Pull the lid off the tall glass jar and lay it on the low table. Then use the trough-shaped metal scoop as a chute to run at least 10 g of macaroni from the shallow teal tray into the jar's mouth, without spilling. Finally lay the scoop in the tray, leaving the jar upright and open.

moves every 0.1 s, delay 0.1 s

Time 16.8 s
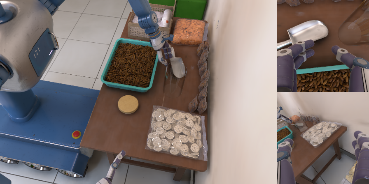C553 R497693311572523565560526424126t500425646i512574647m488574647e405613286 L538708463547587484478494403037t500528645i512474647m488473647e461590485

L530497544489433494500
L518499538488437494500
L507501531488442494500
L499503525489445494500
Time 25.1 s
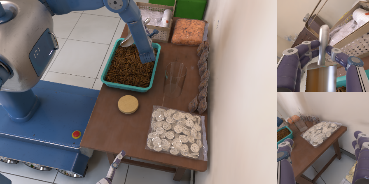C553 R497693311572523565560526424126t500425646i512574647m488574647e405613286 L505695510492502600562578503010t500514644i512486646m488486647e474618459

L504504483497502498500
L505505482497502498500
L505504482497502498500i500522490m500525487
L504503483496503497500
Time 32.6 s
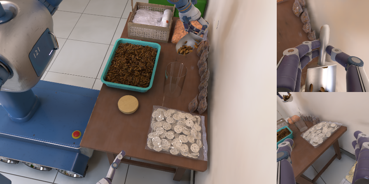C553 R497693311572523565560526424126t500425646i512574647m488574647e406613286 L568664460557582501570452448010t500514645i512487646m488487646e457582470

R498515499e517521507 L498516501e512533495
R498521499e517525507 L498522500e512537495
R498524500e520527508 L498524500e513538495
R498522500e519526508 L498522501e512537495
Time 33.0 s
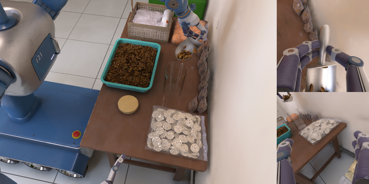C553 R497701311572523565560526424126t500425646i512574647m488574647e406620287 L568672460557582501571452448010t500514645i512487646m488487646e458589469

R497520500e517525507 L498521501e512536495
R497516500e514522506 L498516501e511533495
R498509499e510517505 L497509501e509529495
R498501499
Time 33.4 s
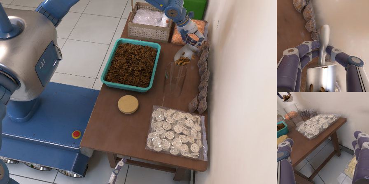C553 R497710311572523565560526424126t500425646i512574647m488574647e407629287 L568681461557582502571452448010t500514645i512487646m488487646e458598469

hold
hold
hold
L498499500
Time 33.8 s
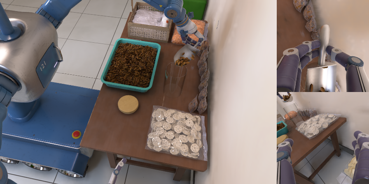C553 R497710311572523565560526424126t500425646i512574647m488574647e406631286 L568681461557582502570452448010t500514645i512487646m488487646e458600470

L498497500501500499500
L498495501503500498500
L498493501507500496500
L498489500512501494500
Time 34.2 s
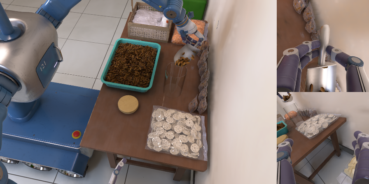C553 R497710311572523565560526424126t500425646i512574647m488574647e406631287 L568680461559581504569452446010t500514645i512487646m488487646e457599469

L498486498515501492500
L497485497515501491500
L498484495516502491500
L499483492517504492500
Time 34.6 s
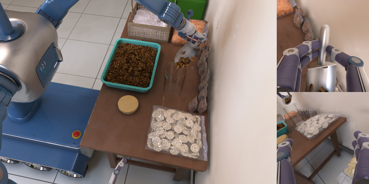C553 R497710311572523565560526424126t500425646i512574647m488574647e406631287 L568674460568570520563458434010t500514645i512488646m488487646e454596462

L499484489516505493500
L500484488516506493500
L501484486516508493500
L501485483515509494500i500518492m500527484
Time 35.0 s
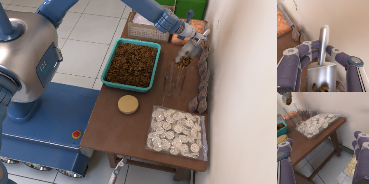C553 R497710311572523565560526424126t500425646i512574647m488574647e406631287 L569667455577556530552470420010t500515645i512488646m488487646e451595454

L501486481514510494500
L500487481513511493500
L498488480512512493500
L497489480512512493500
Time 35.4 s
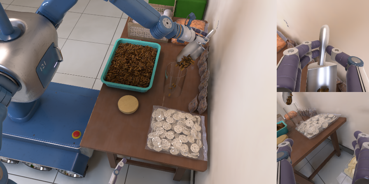C553 R497710311572523565560526424126t500425646i512574647m488574647e406631287 L571661446586542528537485408010t500515645i512487646m488487646e449595447

L496490479512512493500
L494490479512512492500
L492490480511512492500
L491490481511512492500
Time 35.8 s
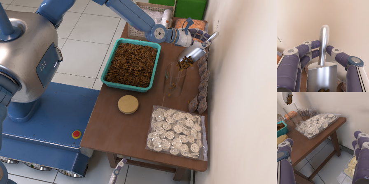C553 R497710311572523565560526424126t500425646i512574647m488574647e406631287 L570657437594528518519499402010t500515645i512488646m488487646e446594442

L492492485509510493500
L493496489506507495500
L495497494503504497500
hold
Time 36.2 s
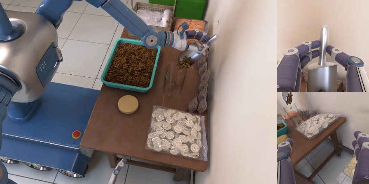C553 R497710311572523565560526424126t500425646i512574647m488574647e406631286 L567654430598518508506510401010t500515645i512488646m488488646e443594438

hold
hold
hold
hold
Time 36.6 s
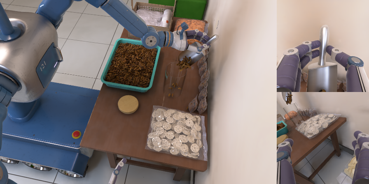C553 R497710311572523565560526424126t500425646i512574647m488574647e406631286 L567654430598517508506510401010t500515645i512488646m488488646e443594438

hold
hold
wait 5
L498499500501500500500
L498498500501501500500
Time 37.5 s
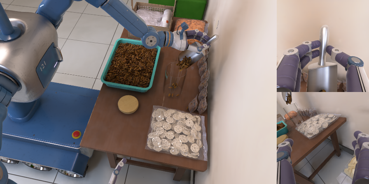C553 R497710311572523565560526424126t500425646i512574647m488574647e406631287 L567654430598517508506510401010t500515645i512488646m488488646e443594438

L497498498501502499500
L495497496502504497500
L493496492505508494500
L491495489506512492500
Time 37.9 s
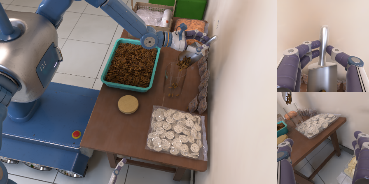C553 R497710311572523565560526424126t500425646i512574647m488574647e406631286 L566653429599514503501514401010t500515645i512488646m488488646e443594438

L488495489506513491500
L486495489506514490500
L484496489506514490500
L482498489505514489500
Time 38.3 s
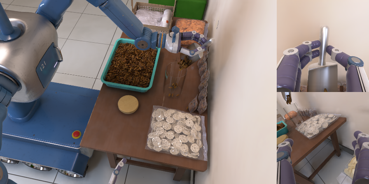C553 R497710311572523565560526424126t500425646i512574647m488574647e406631286 L561651423599500484484524404010t500515645i512488646m488488646e443593440

L481499490505514489500
L480500492505514488500
L479501494504514488500
L480502495503514489500
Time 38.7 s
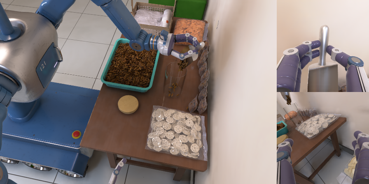C553 R497710311572523565560526424126t500425646i512574647m488574647e406631286 L553651418592486464471535411010t500515645i512488646m488488646e447594445

L479502497502515488500
L479503499502515488500t500474487i500517493m500525485
L480504501502515489500
L479506502502514488500
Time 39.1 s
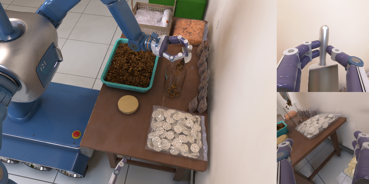C553 R497710311572523565560526424126t500425646i512574647m488574647e406631286 L544652416579473445459544420010t500515645i512488646m488488646e453597455

L479509501504512486500
L478511499505510485500
L478512499505508484500
L478515499505506483500
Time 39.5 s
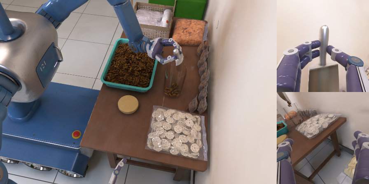C553 R497710311572523565560526424126t500425646i512574647m488574647e406631287 L534656416562463431456557430010t500515645i512488646m488488645e460603465

L479517500504504483500
L481515500503502484500
L486511501502502487500
L492507501501501493500
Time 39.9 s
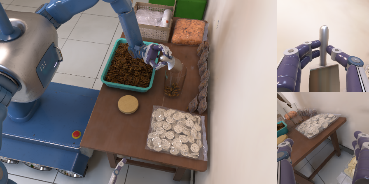C553 R497710311572523565560526424126t500425646i512574647m488574647e406631287 L526663415548454426468570436010t500515645i512488646m488488645e466613467

L495503501500500496500
Lt500473486m500524487
hold
hold
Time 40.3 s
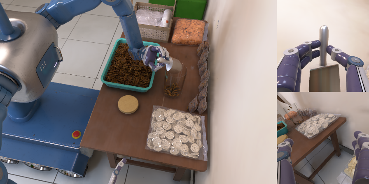C553 R497710311572523565560526424126t500425646i512574647m488574647e406631287 L524665415546452425472572436010t500515645i512488646m488488645e468616467

hold
hold
L499499500
L500498499
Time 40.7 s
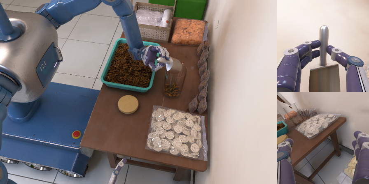C553 R497710311572523565560526424126t500425646i512574647m488574647e406631286 L524665415546452425472572436010t500515645i512488646m488488645e468616467

hold
hold
L499498500501501500500
L500494500502502503500
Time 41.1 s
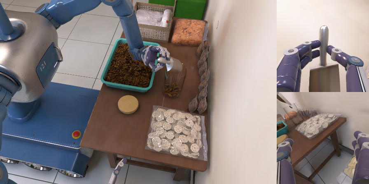C553 R497710311572523565560526424126t500425646i512574647m488574647e406631286 L524664415545452425471572436010t500515645i512488646m488488645e468616466

L503488501503502506500
L506478500505504511500
L509471499507506515500
L508472502508508518500
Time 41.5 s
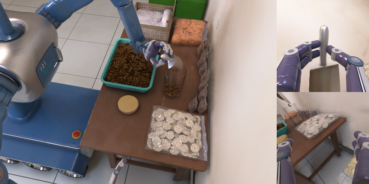C553 R497710311572523565560526424126t500425646i512574647m488574647e406631287 L527658414547462420459570442010t500515645i512488646m488488645e464608471

L507476505509509521500
L503483509510509522500
L497490512511509521500
L489499519511509522500
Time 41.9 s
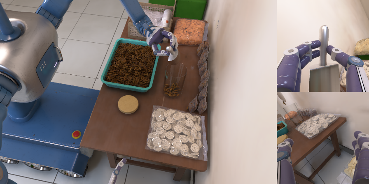C553 R497710311572523565560526424126t500425646i512574647m488574647e406631287 L529650417543488411431560458010t500515645i512488646m488488645e452596483

L481507525511509523500m500523488
L476514528510509523500
L474519530511509524500
L473523528512509523500
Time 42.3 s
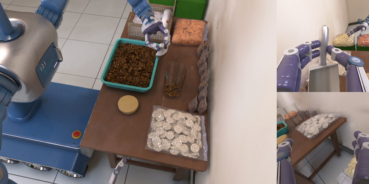C553 R497710311572523565560526424126t500425646i512574647m488574647e406631287 L521655427530514406410536477010t500515645i512488646m488488645e442594502

L472526526512510523500
L473530524512511524500
L474533522512510524500
L474536520511510524500
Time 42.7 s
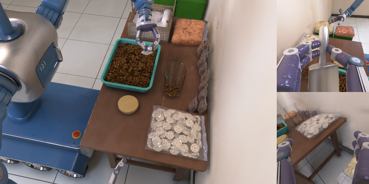C553 R497710311572523565560526424126t500425646i512574647m488574647e406631287 L509668438508537407400505494010t500515645i512488646m488488646e438599514

L474539520511511524500
L473543519512511524500
L472543517512510523500
L477540512511508519500
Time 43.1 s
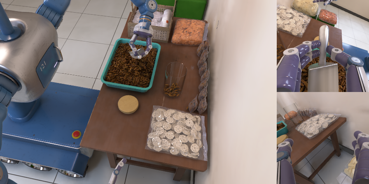C553 R497710311572523565560526424126t500425646i512574647m488574647e406631287 L498687446480549415405470506010t500515645i512488646m488488646e445605512

L483536507510505513500
L490529502509503507500
L495522500507501503500
L498519499506500502500
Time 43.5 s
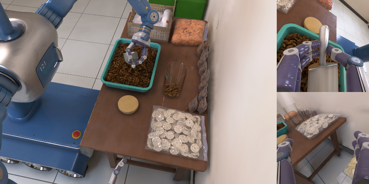C553 R497710311572523565560526424126t500425646i512574647m488574647e406631286 L492702449466555424412454507010t500515645i512488646m488488646e454610506

L499518498506500501500
L498518498506500501500
L498516499506500500500
L499512500504500500500
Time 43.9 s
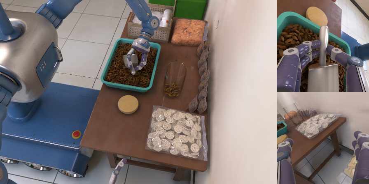C553 R497710311572523565560526424126t500425646i512574647m488574647e406631287 L492710448464560429413451503010t500515645i512488646m488488646e459612500

L499507500502500500500
Lt500472484i500520490m500521490
hold
hold
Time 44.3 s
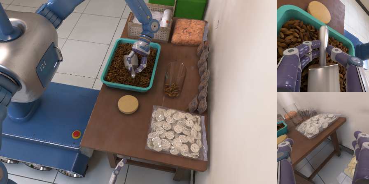C553 R497710311572523565560526424126t500425646i512574647m488574647e406631286 L492713448464563431413451501010t500515645i512488646m488488646e460613498

hold
hold
hold
hold
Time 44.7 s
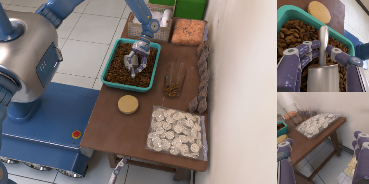C553 R497710311572523565560526424126t500425646i512574647m488574647e406631287 L492713448464563431413451501010t500515645i512488646m488488646e460613498

hold
hold
hold
hold
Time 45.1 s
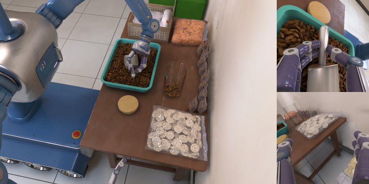C553 R497710311572523565560526424126t500425646i512574647m488574647e406631287 L492713448464563431413451501010t500514645i512488646m488488646e460613498

hold
hold
hold
hold
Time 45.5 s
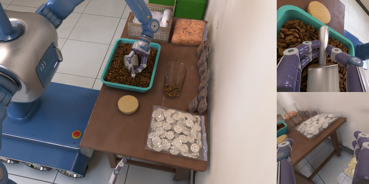C553 R497710311572523565560526424126t500425646i512574647m488574647e406631287 L492713448464563431413451501010t500514645i512488646m488488646e460613498

hold
hold
hold
hold
